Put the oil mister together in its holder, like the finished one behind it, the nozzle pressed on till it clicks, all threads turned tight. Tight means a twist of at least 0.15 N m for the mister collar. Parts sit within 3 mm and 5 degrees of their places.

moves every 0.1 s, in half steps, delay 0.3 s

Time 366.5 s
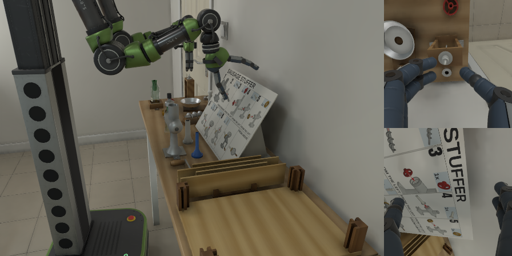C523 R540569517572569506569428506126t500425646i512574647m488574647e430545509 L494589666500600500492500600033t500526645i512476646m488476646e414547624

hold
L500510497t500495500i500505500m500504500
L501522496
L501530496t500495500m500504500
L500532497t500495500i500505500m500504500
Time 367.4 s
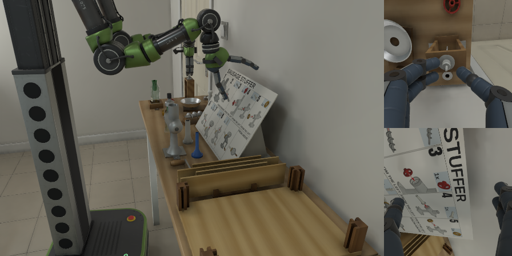C523 R540569517572569506569428506126t500425646i512574647m488574647e430545509 L494595666500600500492500600023t500520645i512481646m488480646e413547623

Lt500495500i500505500m500504500
Lt500495500i500505500m500504500
Lt500495500i500505500m500504500
L499498499t500501500i500501500m500504500
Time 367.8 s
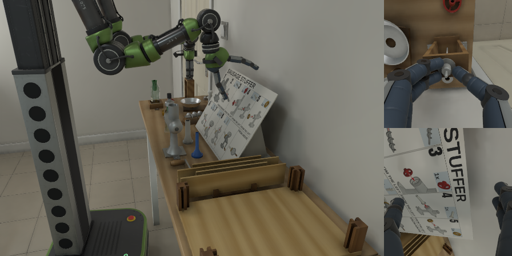C523 R540569517572569506569428506126t500425646i512574647m488574647e430545509 L494599666500600500492500600012t500514645i512486647m488485646e413547623

Lm500505500
Lt500496499i500503499m500501500
Lt500490497i500506498m500502499
L497494500t500489496i500507498m500503498
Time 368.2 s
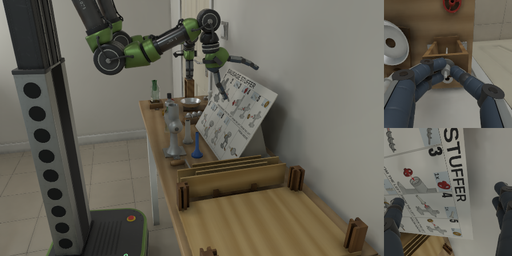C523 R539569517572569506569428505126t500425646i512574647m488574647e430545509 L494598666500600500492500600005t500511646i512489647m488488647e413547623

L497468500m500505497
L499438499i500507497
L499404499m500506498
L499388499
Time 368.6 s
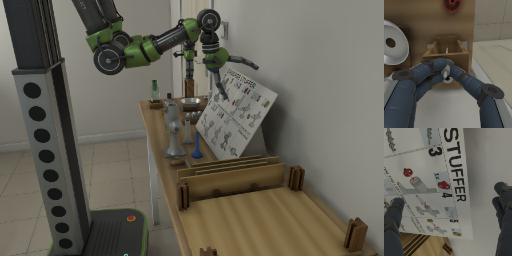C523 R540569517572569506569428506126t500425646i512574647m488574647e430545509 L494598666500600500492500600003t500510646i512490647m488489647e413547623

L499380499
L496384499t500491496i500507497m500507497
L487400493t500490496i500508497m500508497
L470422484499502501500
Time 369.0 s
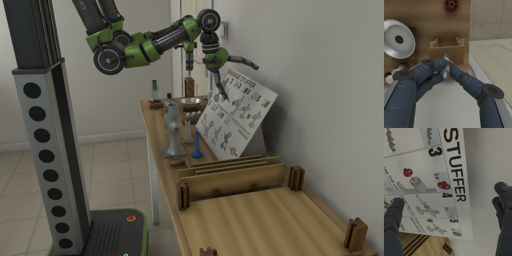C523 R540569517572569505569428506126t500425646i512574647m488574647e430545509 L494585666500600500492500600002t500509645i512491646m488489646e414547624

L437444464499506501500t500489495
L402458445497510500500
L372470429497514500500
L358480421497518500500
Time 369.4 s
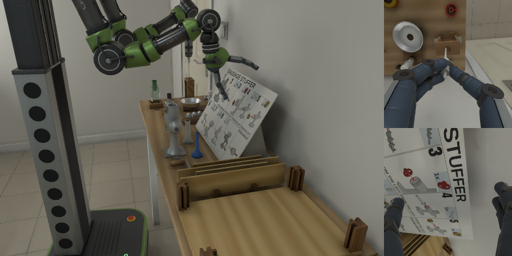C523 R540569517572569505569428506126t500425646i512574647m488574647e430545509 L493567665500600500492500600002t500509645i512491646m488489646e418546624

L352488418496518501500
L358496421496518501500
L379500431496514501500
L404506445496510501500
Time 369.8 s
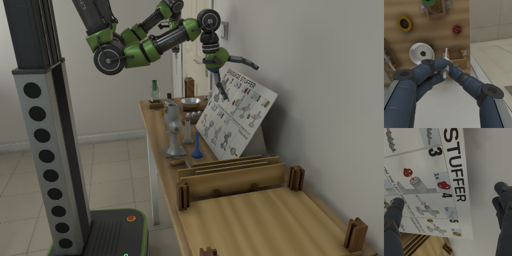C523 R539569517572569506569428506126t500425646i512574647m488574647e430545509 L474561654501600499500501600002t500509645i512491646m488489646e401549619

L442504467
hold
L493500496
Lt500494498i500506498m500506498
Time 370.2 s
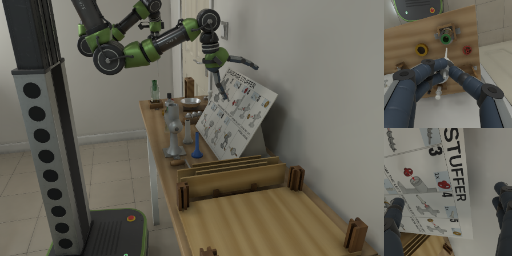C523 R539569517572569506569428505126t500425646i512574647m488574647e430545509 L452561642501600497509503600002t500509645i512491646m488489646e378549614

hold
L497500500
Lt500493497
L496500499
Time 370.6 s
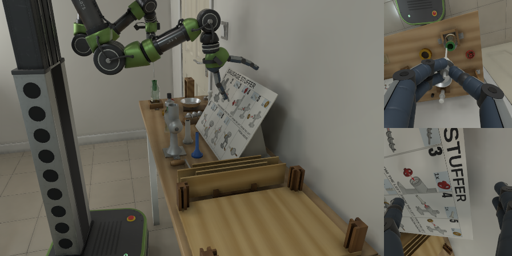C523 R540569517572569506569428505126t500425646i512574647m488574647e430545509 L449561640500600496510504599002t500509645i512491647m488489646e374548614

L496500499
hold
L497500500
hold
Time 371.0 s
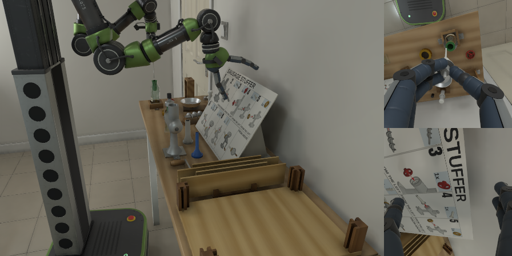C523 R539569517572569506569428505126t500425646i512574647m488574647e430545509 L449561640500600496510504599002t500509645i512491647m488489646e374548614

hold
L499514504506500500500
L499532507510500502500
L499558507510500502500
L499576504
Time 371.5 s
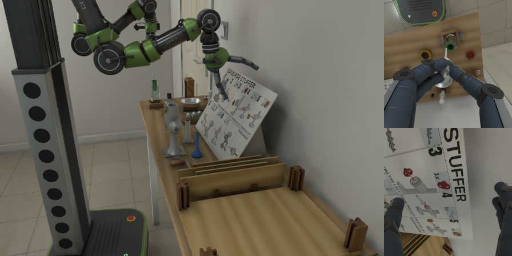C523 R540569517572569506569428505126t500425646i512574647m488574647e430545509 L449562640500600496510504599002t500509645i512491647m488489646e373548614

L497592500
L497600500
L497596500t500492497m500507497
L497586500t500491496i500507497m500508496
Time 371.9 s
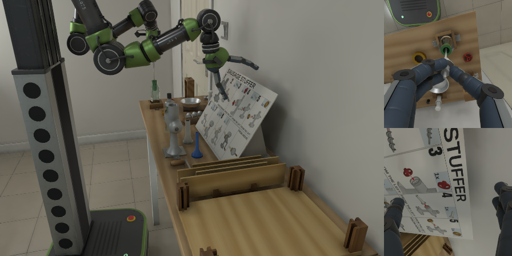C523 R539569517572569506569428505126t500425646i512574647m488574647e430545509 L449572641499600501509500600002t500509645i512491647m488489646e369547614

L497572500t500490496i500508497m500509496
L497558500
L497536500t500493497i500505498m500506498
hold
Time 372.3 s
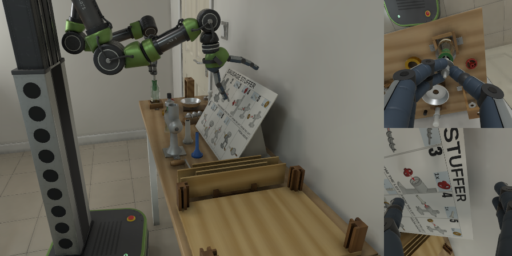C523 R539569517572569506569428505126t500425646i512574647m488574647e430545509 L449588641499600501509500600002t500509645i512491647m488490646e364546613

hold
hold
hold
hold
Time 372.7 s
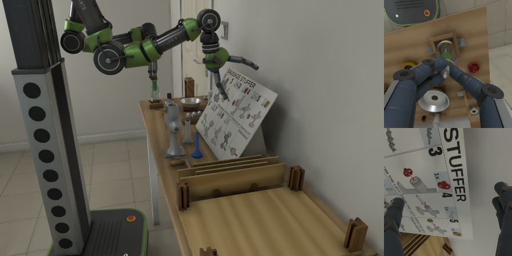C523 R540569517572569506569428505126t500425646i512574647m488574647e430545509 L449594641499600501510500600002t500509645i512491647m488489646e362545613

hold
L500498500
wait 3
L497496500t500495498i500504498m500505498
L497490500t500498499i500501499m500502499
L497478500t500501500i500499500m500499500
L499464499t500502500i500498500m500498500
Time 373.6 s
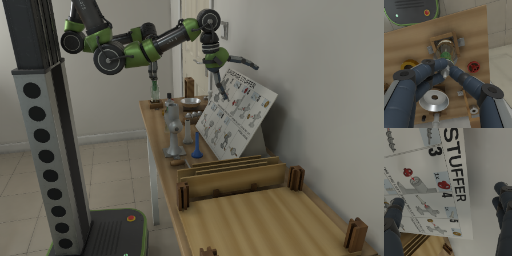C523 R540569517572569506569428505126t500425646i512574647m488574647e430545509 L449594641499600501509500600002t500509645i512491647m488489646e362546613

L508454500500502500500t500503500i500497500m500497500
L521452502500504500500t500504500i500496500m500496500
L555460508499508499500t500512500i500486500m500486500
L589472514500508497500t500520500i500476499m500476499
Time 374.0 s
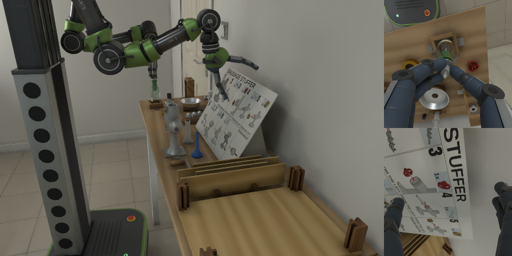C523 R539569517572569506569428505126t500425646i512574647m488574647e430545509 L449591641499600501509500600005t500511646i512490647m488488646e363546613

L624486524499512496500t500524500i500473499m500473499
L644494530499514496500i500482500m500484500
L654496534499520496500i500492500m500494500
L657496534500524497500
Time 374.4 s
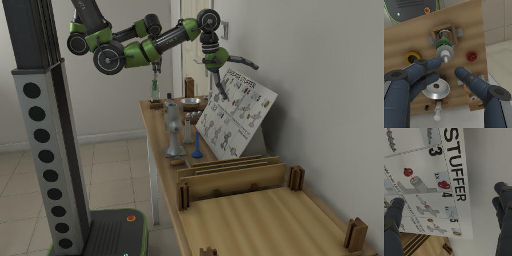C523 R539569517572569506569428505126t500425646i512574647m488574647e430545509 L457584642500600500513500599028t500522646i512478647m488476646e372548614

L655498535501530499500
L652504538501534499500
L638524549501538499500
L621550561501536499500
